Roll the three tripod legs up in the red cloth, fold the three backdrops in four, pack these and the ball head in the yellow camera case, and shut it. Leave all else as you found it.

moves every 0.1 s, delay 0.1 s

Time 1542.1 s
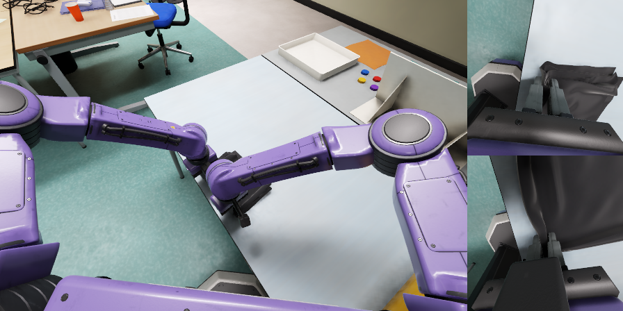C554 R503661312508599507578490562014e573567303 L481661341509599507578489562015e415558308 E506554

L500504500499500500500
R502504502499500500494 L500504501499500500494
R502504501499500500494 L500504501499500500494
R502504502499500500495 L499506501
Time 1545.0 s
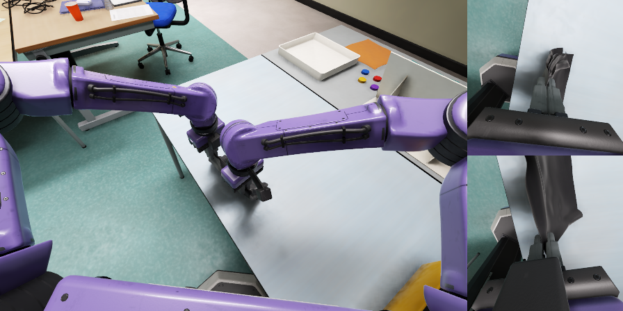C554 R510634315504600504577494564010e587552296 L487633344505600504576494565005e418543304 E506554

R518460508498491501500e523490487 L511460501498491502500
R520461508498490501500e523492487 L512460500498490501500
R521461509498490501500e521490486 L512460499499490501500
R521462509498490501500e519492487 L511462499499490501500
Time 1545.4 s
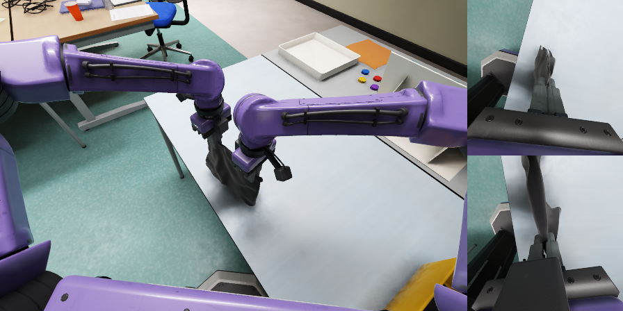C554 R517619318502600502570497571010e594548292 L491619344502600502570497572005e422537302 E506554

R521464509498490501500 L510464497499489502500
R520466509499489501500 L510467497498489502500
R520470509499488501500 L510470495499487501500
R519472509500486500500 L510472495499486501500
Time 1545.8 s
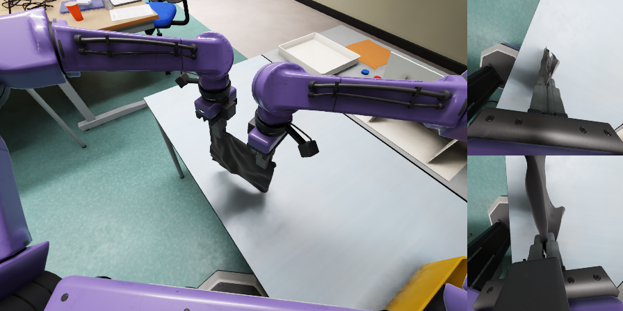C554 R523607321500600501561500579010e600546287 L495607344501600501561499579005e426531299 E506554

R519474509500485500500 L509474494500485500500
R518476508500485500500 L508476493500485500500
R517479508500486500500e509502495 L508479493500486500500
R515483507500488500500 L507483492500488500500
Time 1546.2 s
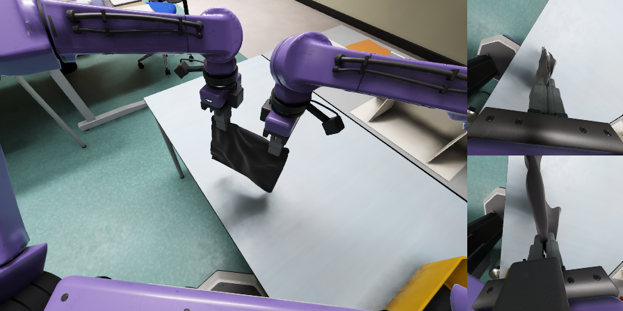C554 R530599324499600500547500588010e604544284 L498598342500600501547499588005e430526296 E506554

R512488506500491500500 L505487494499491500500
R508492504500494500500 L504491496500493500500
hold
hold
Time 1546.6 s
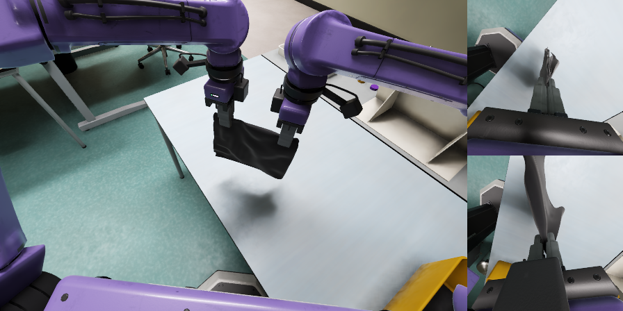C554 R534594326499600500537500593010e606545283 L500593340500600500537500593005e432523293 E506554

hold
hold
hold
R500500500
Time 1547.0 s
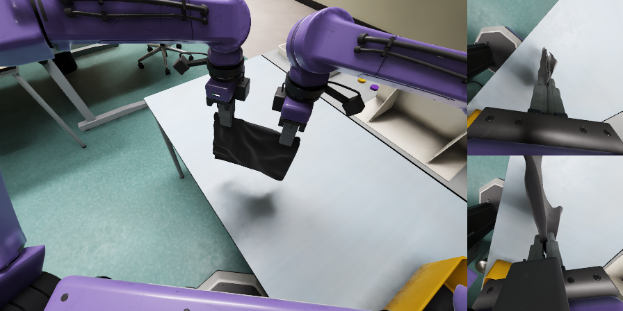C554 R534594326499600500536500593010e606545283 L500593340500600501535499594005e432523293 E506554

hold
hold
B500500497
B500500491
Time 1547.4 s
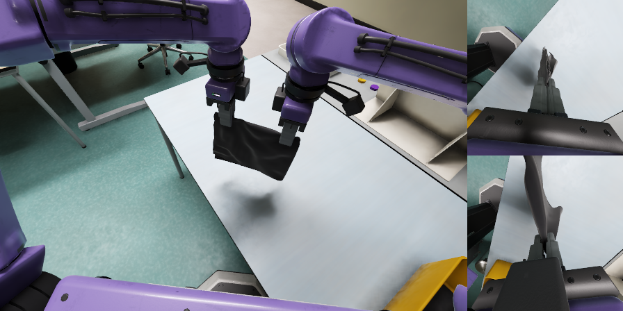C554 R534594326499600500536500593010e606545283 L500593340500600501535499594005e432523293 E506554

B500500482
B500500473
R502500500 B500500465
B500500458
